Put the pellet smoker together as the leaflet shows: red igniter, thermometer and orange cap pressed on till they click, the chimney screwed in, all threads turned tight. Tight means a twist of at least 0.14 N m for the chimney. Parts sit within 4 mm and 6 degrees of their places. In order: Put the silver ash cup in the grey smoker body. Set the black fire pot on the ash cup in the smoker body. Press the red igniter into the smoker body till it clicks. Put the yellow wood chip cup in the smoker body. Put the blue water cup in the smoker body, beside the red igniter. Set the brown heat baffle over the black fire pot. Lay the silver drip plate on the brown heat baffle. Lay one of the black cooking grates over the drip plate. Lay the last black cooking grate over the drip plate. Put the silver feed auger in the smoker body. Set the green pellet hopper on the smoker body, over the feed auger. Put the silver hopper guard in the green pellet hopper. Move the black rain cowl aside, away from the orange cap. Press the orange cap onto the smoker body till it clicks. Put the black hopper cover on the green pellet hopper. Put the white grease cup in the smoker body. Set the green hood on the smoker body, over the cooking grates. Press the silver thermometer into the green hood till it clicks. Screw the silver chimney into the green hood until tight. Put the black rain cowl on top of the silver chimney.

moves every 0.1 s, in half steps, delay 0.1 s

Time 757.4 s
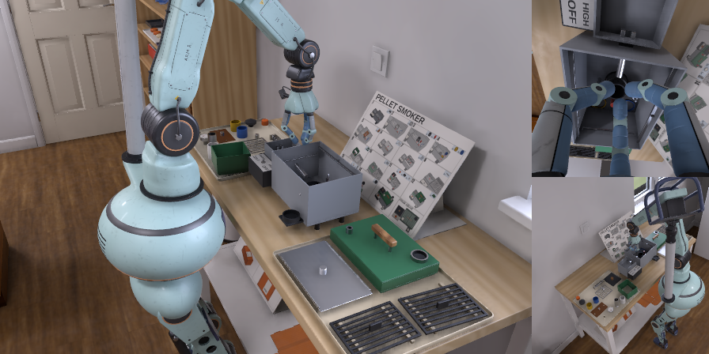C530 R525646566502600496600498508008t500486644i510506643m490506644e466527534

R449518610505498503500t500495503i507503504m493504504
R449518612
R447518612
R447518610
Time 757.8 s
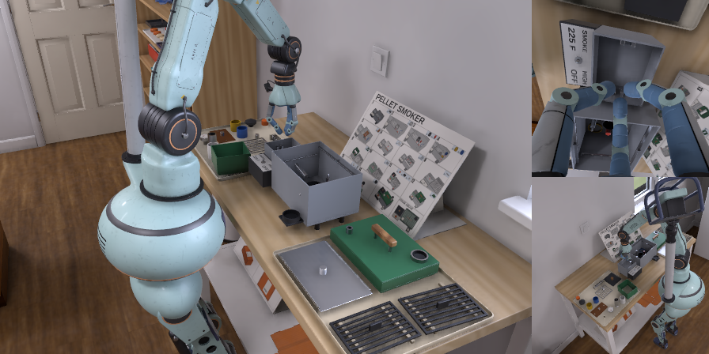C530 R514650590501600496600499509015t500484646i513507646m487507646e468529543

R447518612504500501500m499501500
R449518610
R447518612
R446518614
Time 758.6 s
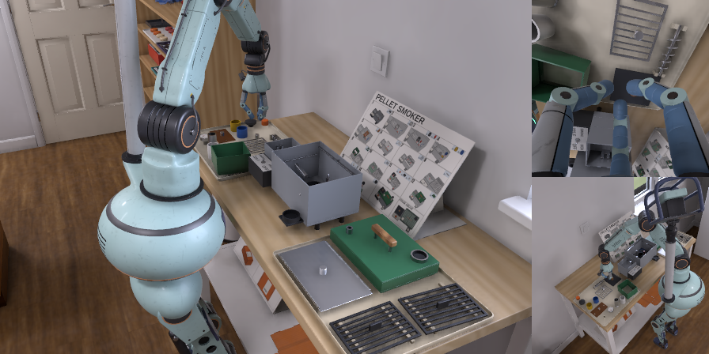C530 R491657638501600498600499510019t500482647i515508647m485509646e467541571

R449518610
R449518610504500501500
R447520612
R447520612
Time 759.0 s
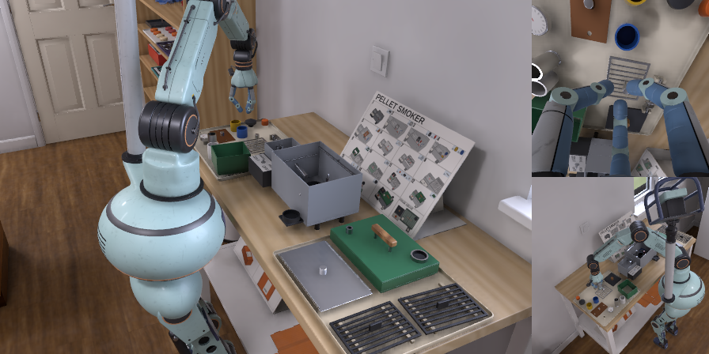C530 R480660661501600499600499510019t500482647i515508647m485509646e463552586

R449520608
R452524601
R461530583
R472532561
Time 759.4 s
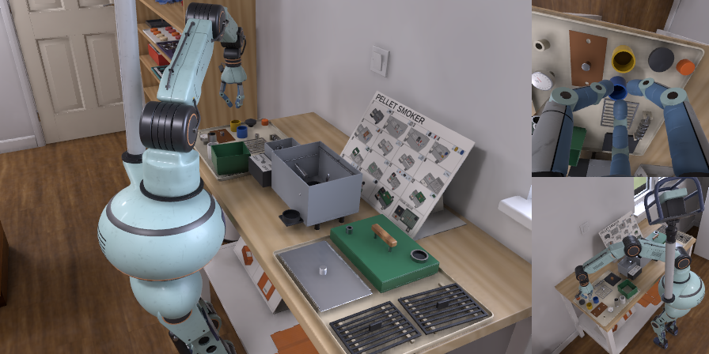C530 R470665684501600499600499510019t500482647i515508647m485509646e458570601

R485520533
R496508511
R500500502502498502500
R500500500
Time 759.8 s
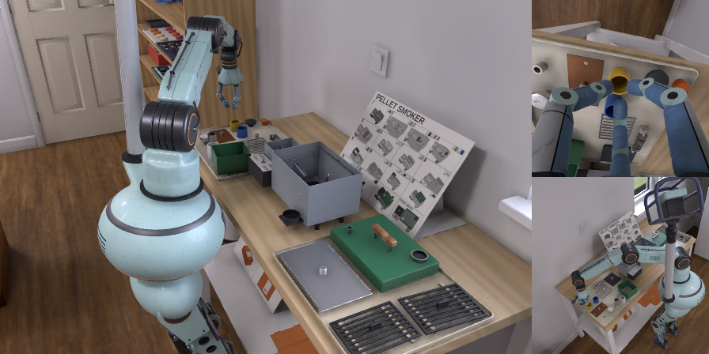C530 R467668690501600500600500510019t500482647i515508647m485509646e456581607

hold
R500504500
R500518500
R500534498
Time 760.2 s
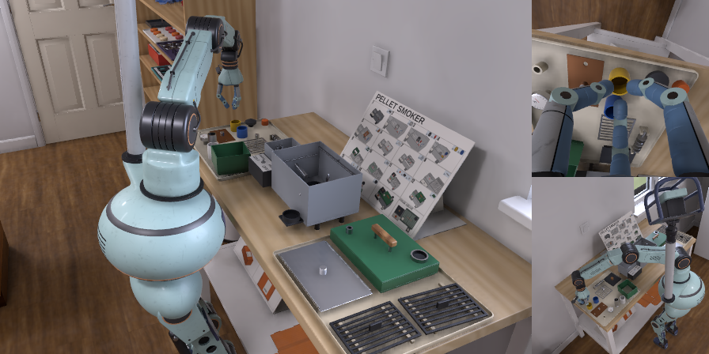C530 R467669690500600500599500511019t500482647i515508647m485509646e456580607

R500548498
R500556500500500498500
R500558500
R500554500
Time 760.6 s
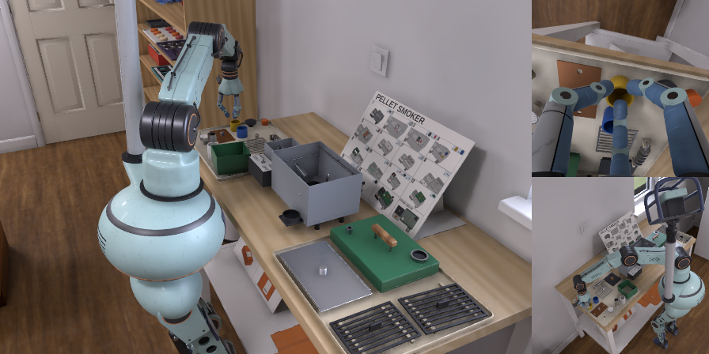C530 R467680689501600500599499511019t500482647i515508647m485509646e456585608

R502532500
hold
R500500500
hold
Rt500506500i495498500m504498500
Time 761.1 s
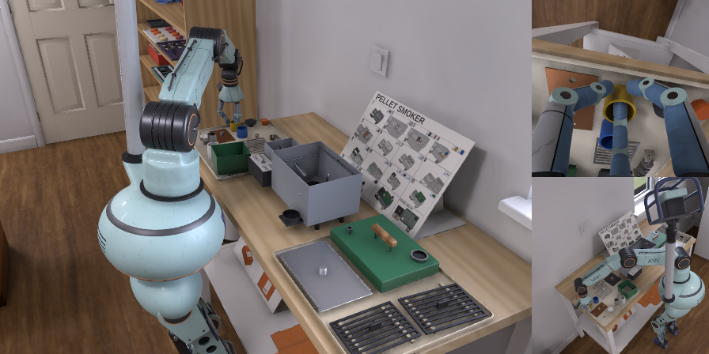C530 R467685689501600500599499511019t500482647i515508647m485509646e456588610

hold
Rt500506500i495498500m504498500
Rt500506500i495497500m504497500
Rt500506500i495497500m504497500
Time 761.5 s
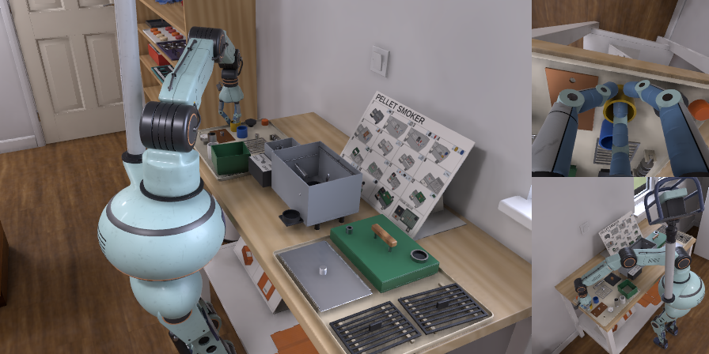C530 R467685689501600500599499511009t500489647i511506647m488507647e456588610

Rt500506500i495497500m504497500
R500494500t500501500i495497500m501500500
R500470500t500505497i494497496m506496496
R501442496t500510494i489493492m513493492
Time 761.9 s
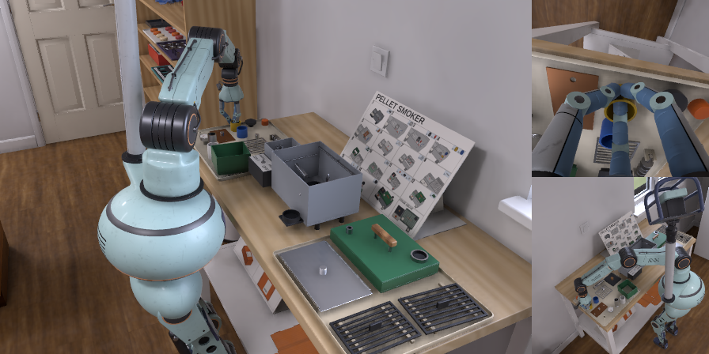C530 R467683689501600500599499511002t500492648i506504648m490506647e456587609

R510424474500504500500t500514491i484491487m518490488
R522422446500510500500t500513492i485491489
R535436419500514500500m516491490
R543454404498516500500
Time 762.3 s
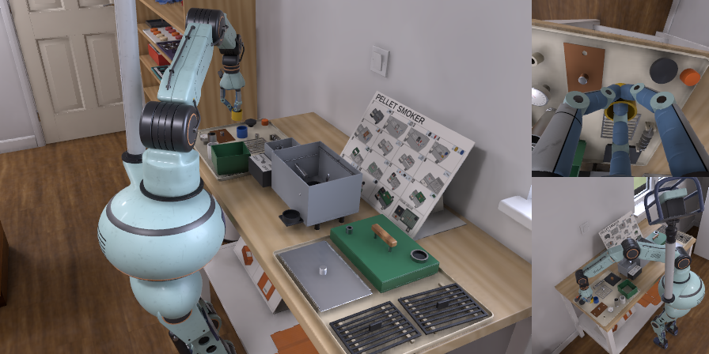C530 R470669682501600501600499506000t500494646i506504646m492505646e457574604

R546466395498516502500
R547474393498518502500
R549476389498518500500
R547476389498520500500
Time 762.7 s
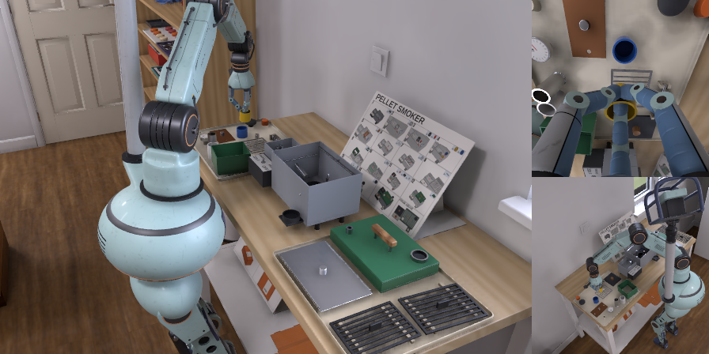C530 R480662659500600501600500493000t500494646i506504646m492505646e462554589

R545476393498520500500
R547476393498520500500
R549476393498522500500
R549476391498522500500
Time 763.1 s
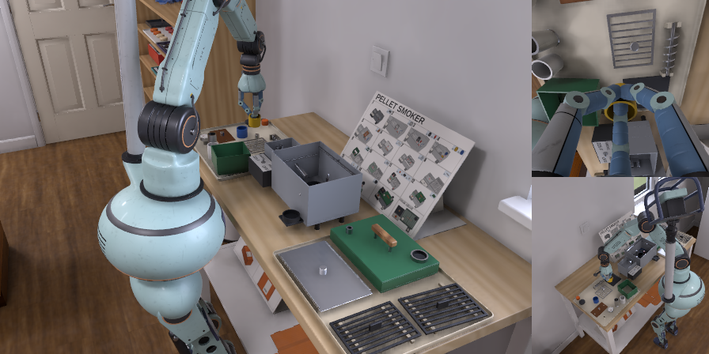C530 R490656636500600501598500479000t500494646i506504646m492505646e466541572

R547476391498522500500
R547476391498524500500
R547476393498524498500
R549476391498524498500
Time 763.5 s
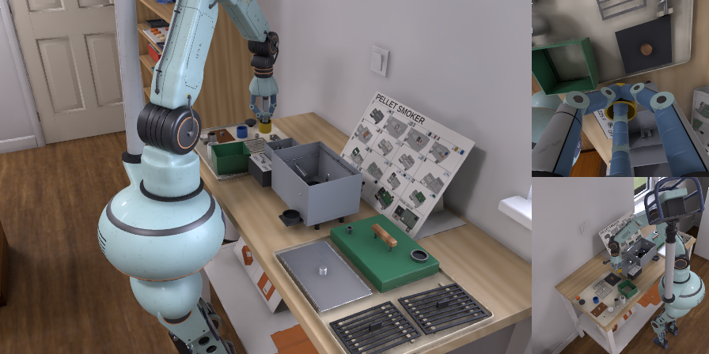C530 R500651612500600502593501462000t500494646i506504646m492505646e466533556

R549476391498522500500
R549476391496522501500
R549476393496524501500
R547476393498524500500
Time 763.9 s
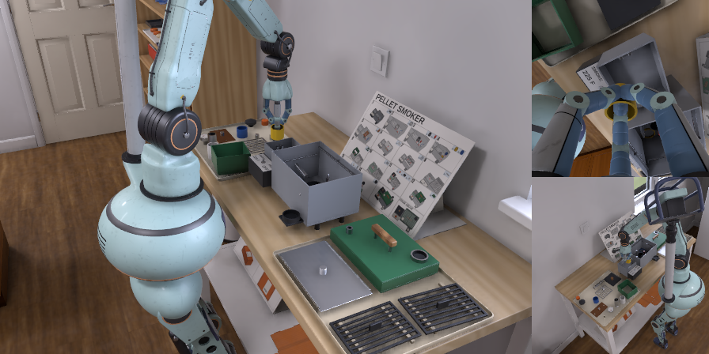C530 R510646588500600501585501447000t500494646i506504646m492505646e464527541

R547476391498522498500
R549476391498522498500
R549476391498522500500
R549476391496520501500
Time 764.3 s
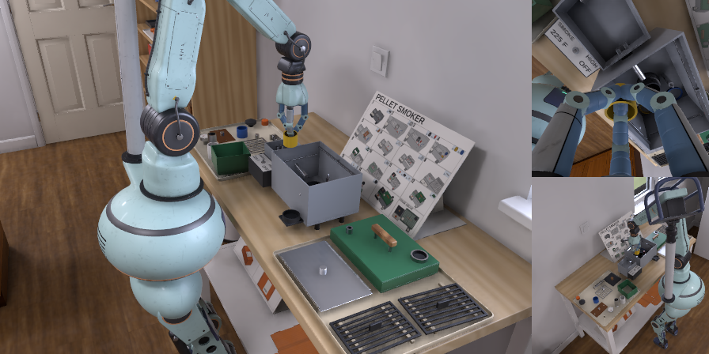C530 R520641565500600502574501433000t500494646i506504646m492505646e460525532

R549480393496520501500
R551486390498520498500
R549504393498518498500
R545530401496518501500
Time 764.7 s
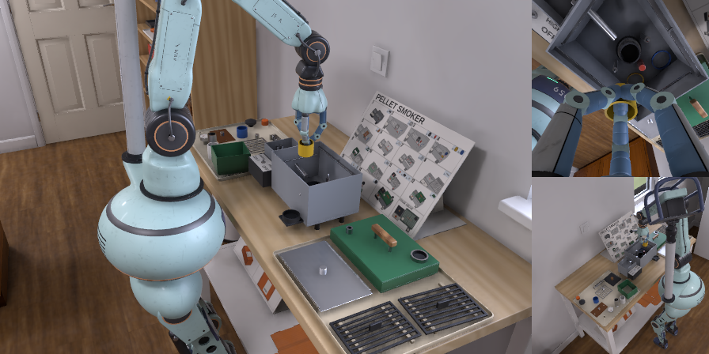C530 R531637542500600502564502423000t500494646i506504646m492505646e460524527

R533570432496516501500
R521600466498514498500
R510604488498512498500
R504592497498510498500
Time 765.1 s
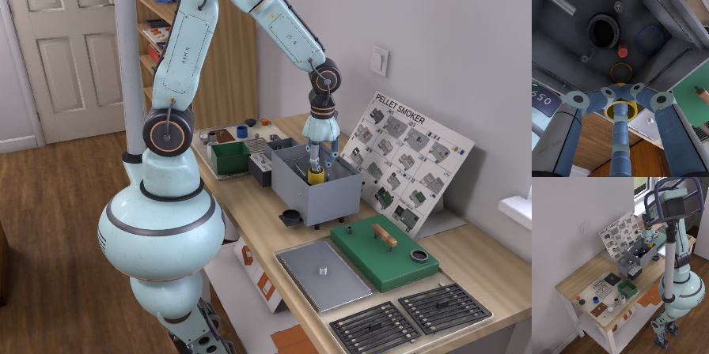C530 R536653530499600501555501416000t500494646i506504646m492505646e473528526

R500568502
R500544502500502500500
R500520500
hold
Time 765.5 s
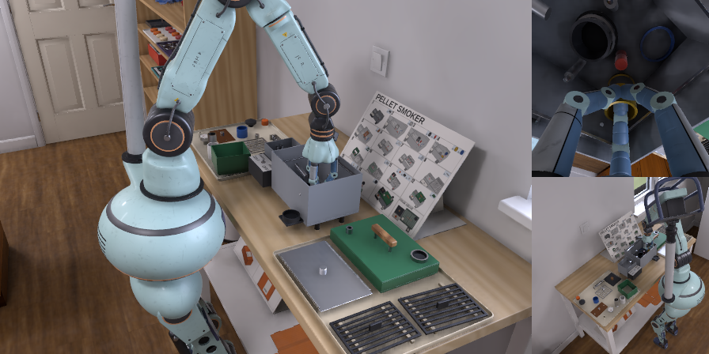C530 R536666530499600500552501414000t500494646i506504646m492505646e485533527

R500500500500500498500
hold
hold
R495516497500490500500
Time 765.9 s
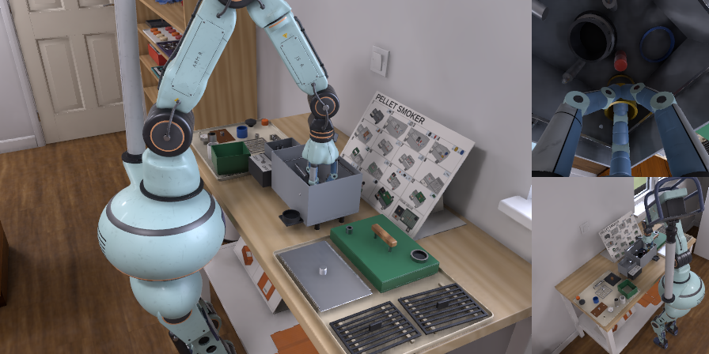C530 R536666530500600500552500414000t500494646i506504646m492505646e485533527

R493534493500482500500
R493536493498486500500
R497530496498492500500
R500522498500496500500
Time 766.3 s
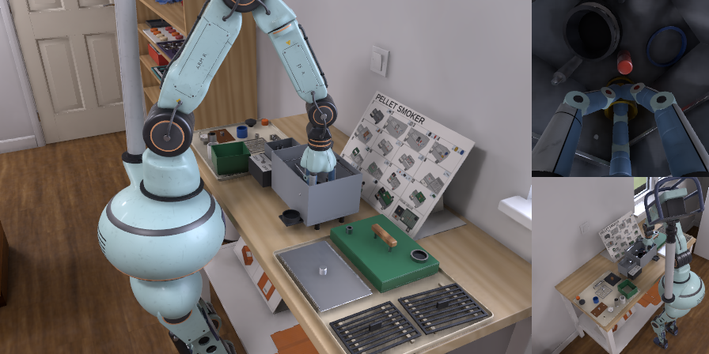C530 R535673528499600500560500420000t500494646i506504646m492505646e490536527

R500516500
R498510498
R500506498
R499504496
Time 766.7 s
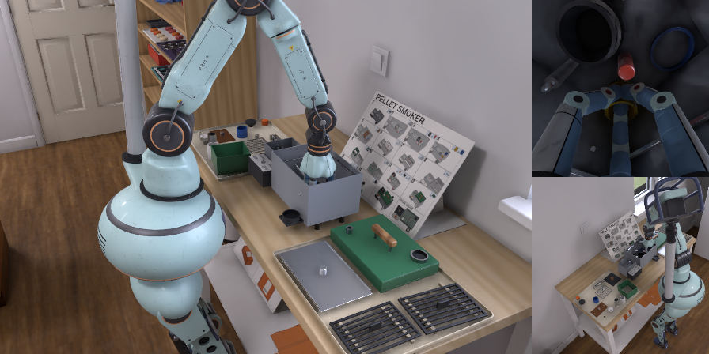C530 R535676528499600500560500420000t500494646i506504646m492505646e492537527

R499506496
R500506498
R500504502
R501504504
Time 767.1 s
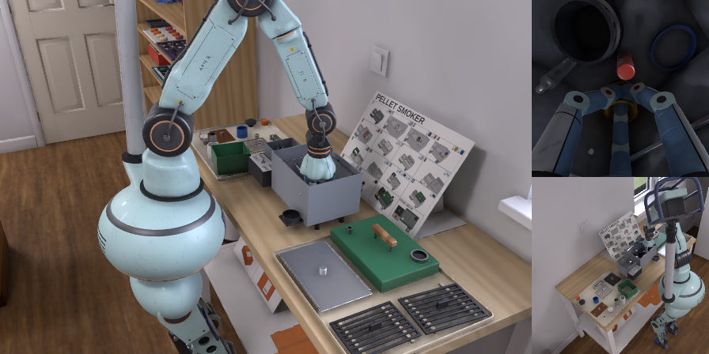C530 R535677528499600500560500420000t500494646i506504646m492505646e492538527

R501504504
hold
hold
Rt500509495i489493493m512493493
Rt500503499i496498498m504497498
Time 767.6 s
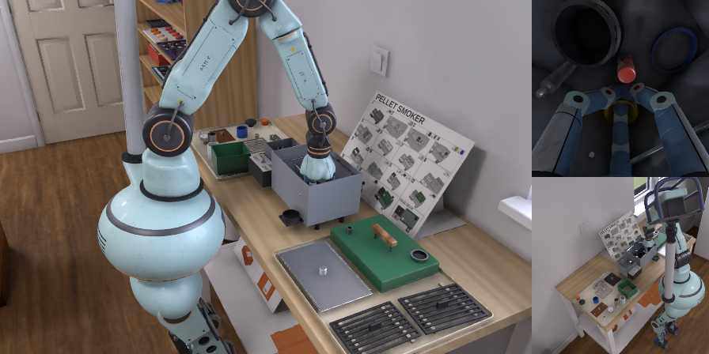C530 R535677528499600500560500420000t500494646i506504646m492505646e493538527

Rt500499500i501501500m499500500
Rt500497500i503502500m497502500
Rt500495500i504502500m496502500
Rt500493500i506503500m494503500
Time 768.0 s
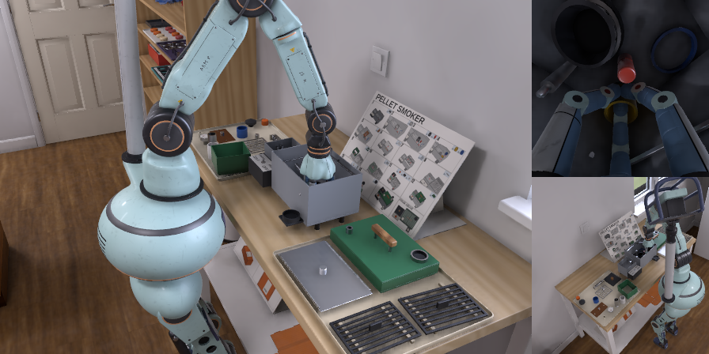C530 R535677528499600500560500420004t500491646i508505646m489507646e493538527

Rt500494500
Rt500496500m499501500
Rt500498500
Rm501499500
